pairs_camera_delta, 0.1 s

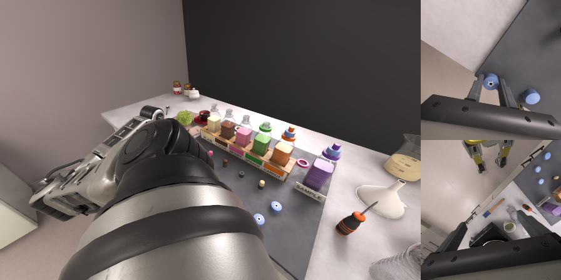R 308 109 -8, 0 80 60, -28 -58 77, 110. L -195 85 616, 0 80 60, 95 19 -25, 31. Base. Head 74 37. Camera 463, 0 -80 -60

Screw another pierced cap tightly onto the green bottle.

R: position x=+0 y=+0 z=+0 | L: position x=+0 y=-4 z=-3 rotation rx=+0.0 ry=-0.4 rz=-0.3 grip=-31 | base forward=+0 left=+0 turn_left=+0.0 | head pan=-0.1 tilt=+0.0
